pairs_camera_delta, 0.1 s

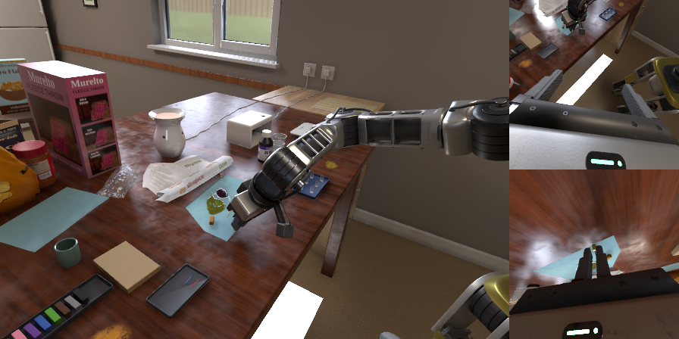R -33 119 660, -41 58 71, -70 30 -65, 9. L 150 130 194, -10 17 98, 98 17 7, 110. Camera 447, 6 -88 -47

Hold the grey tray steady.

R: position x=+0 y=-3 z=-1 grip=+1
